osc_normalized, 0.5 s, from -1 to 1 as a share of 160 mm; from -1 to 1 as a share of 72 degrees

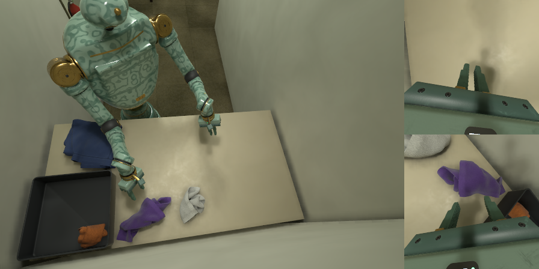R 556 -313 175, 45 -17 -88, 33 -88 34, 56. L 561 182 179, 43 4 -90, -67 -65 -35, 13. Base. Camera 807 -260 1186, -25 35 -90, 67 74 10

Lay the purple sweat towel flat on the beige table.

[-0.030, -0.060, -0.168, -0.109, -0.038, 0.235, 0.04, 0.000, 0.000, 0.000, 0.000, 0.000, 0.000, 0.77, 0.000, 0.000, 0.000]
